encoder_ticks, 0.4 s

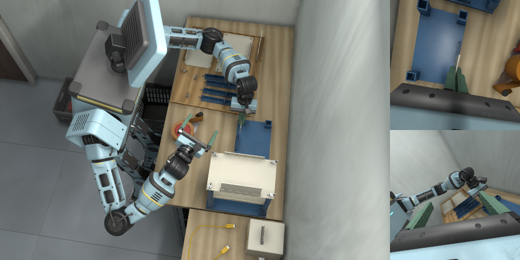R joints 51 54 -26 130 -69 39 -12, 403 -106 345, 24 97 -7, 92 -25 -31, 110. L joints 86 25 -69 83 -98 82 -32, 541 70 119, 3 -34 -94, -100 -8 0, 2. Torso joints 485. Base. Camera 587 -849 1778, -13 44 -89, 97 24 -2
2630,2659,1755,3523,1259,2494,1916,110,3028,2335,1257,2994,929,2986,1683,2,485,0,0,2048

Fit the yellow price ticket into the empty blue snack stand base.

2630,2658,1754,3523,1259,2493,1916,110,3001,2253,1226,2940,879,2935,1717,0,485,0,0,2048
